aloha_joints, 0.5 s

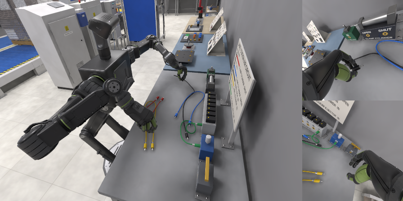R joints 145 87 -116 139 -97 86 -124, 347 -309 246, 0 0 -100, 100 -7 0, 24, tips 16 27 124, 24 66 125, 6 66 125, -10 40 66, -21 39 59. L joints 92 80 -101 131 -132 89 -79, 395 379 92, 0 -1 -100, -68 -73 1, 10, tips 15 -34 124, 24 -59 126, 5 -59 125, -10 -43 56, -22 -42 51. Torso joints 418. Base. Camera 542 -733 749, -28 74 -61, 95 30 -8
[1.602, 1.391, -1.756, 2.283, -2.301, 1.561, -1.377, 0.10, 0.015, -0.034, 0.124, 0.024, -0.059, 0.126, 0.005, -0.059, 0.125, -0.010, -0.043, 0.056, -0.022, -0.042, 0.051, 2.526, 1.513, -2.019, 2.428, -1.691, 1.504, -2.166, 0.25, 0.016, 0.027, 0.124, 0.024, 0.066, 0.125, 0.006, 0.066, 0.125, -0.010, 0.040, 0.066, -0.021, 0.039, 0.059, 0.418, 0.000, 0.000, 0.000]

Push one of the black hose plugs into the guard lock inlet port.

[1.568, 1.368, -1.702, 1.882, -2.214, 1.669, -1.233, 0.00, 0.017, -0.050, 0.118, 0.022, -0.048, 0.122, 0.005, -0.053, 0.122, -0.010, -0.043, 0.056, -0.021, -0.041, 0.051, 2.527, 1.512, -2.019, 2.428, -1.692, 1.505, -2.165, 0.25, 0.015, 0.027, 0.124, 0.024, 0.066, 0.125, 0.007, 0.067, 0.125, -0.010, 0.040, 0.066, -0.021, 0.039, 0.059, 0.418, 0.000, 0.000, 0.000]
